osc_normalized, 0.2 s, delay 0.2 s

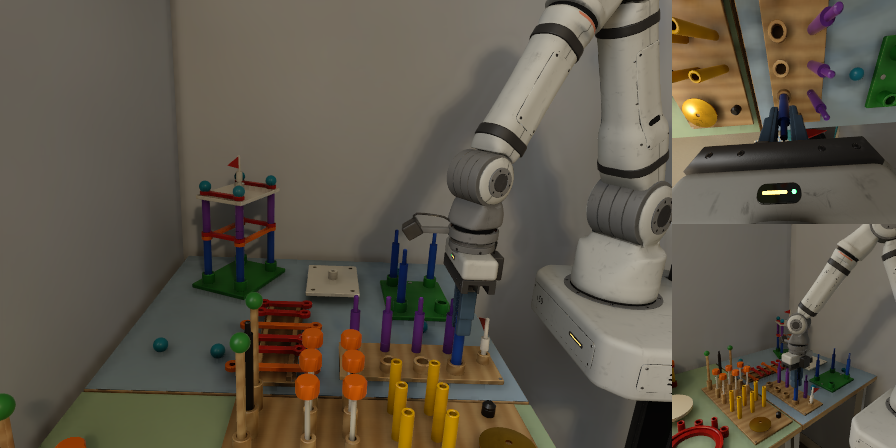R 390 190 82, 0 0 -100, 2 -100 0, 15. Camera 585 856 433, 0 -96 -29, -100 -1 4

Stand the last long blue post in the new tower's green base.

[-0.005, -0.067, 0.276, 0.000, 0.000, 0.000, 1.00]
